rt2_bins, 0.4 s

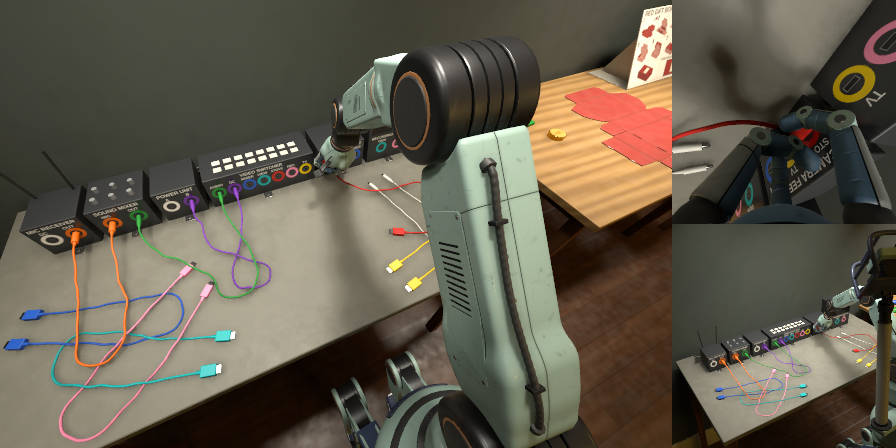R 624 -63 42, 39 1 -92, 92 3 39, 14, tips 0 28 102, 8 -1 130, -8 -3 129. Base. Camera 49 180 589, 56 -25 -79, -41 -91 0

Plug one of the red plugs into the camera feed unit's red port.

0 130 128 128 128 128 128 201 128 90 152 150 140 138 106 142 138 128 128 128
